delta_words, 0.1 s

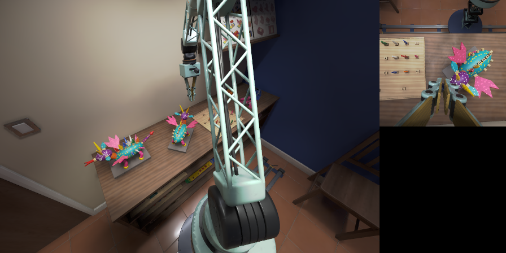R 15 519 842, 7 98 -17, -87 -3 -49, 5. Camera 833, 0 70 71, 100 0 0

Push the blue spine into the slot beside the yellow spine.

R left 32 up 10 near 30 tipnear 2 cw 10 tipleft 1 close 5
